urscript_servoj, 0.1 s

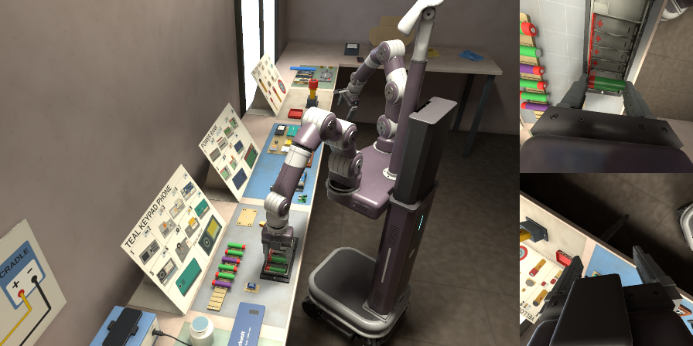R joints 29 -1 25 115 0 17 88, 400 -375 946, 36 -19 -91, -82 41 -41, 94. L joints 91 25 19 97 0 39 28, 54 586 861, 0 -1 -100, -87 -48 1, 64. Torso joints 617. Base. Camera -509 1263 1795, 57 -60 -56, -74 -67 -2
servoj([0.5033, -0.0143, 0.4294, 2.0066, 0.0049, 0.3030, 1.5299]) # right
rq_move(0) # right
servoj([1.5859, 0.4316, 0.3387, 1.6938, -0.0025, 0.6877, 0.4924]) # left
rq_move(82) # left
set_torso([0.617])
set_base([0.000, 0.000, 0.0000])

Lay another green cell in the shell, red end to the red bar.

servoj([1.5904, 0.4311, 0.3397, 1.6943, 0.0102, 0.6815, 0.4753]) # left
rq_move(109) # left
